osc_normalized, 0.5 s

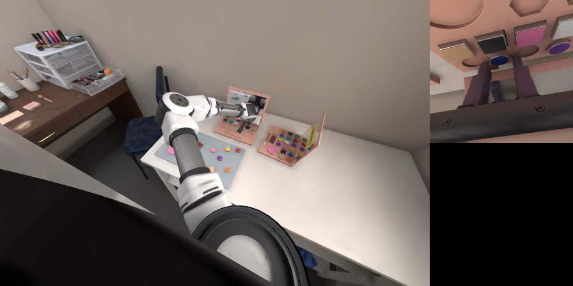R 903 113 29, 61 -1 -79, 1 100 0, 30. Base. Camera 238 32 622, 56 27 -78, 43 -90 0

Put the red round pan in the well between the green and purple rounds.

[-0.186, 0.329, 0.245, -0.017, -0.006, 0.127, 0.35, 0.000, 0.000, 0.000]
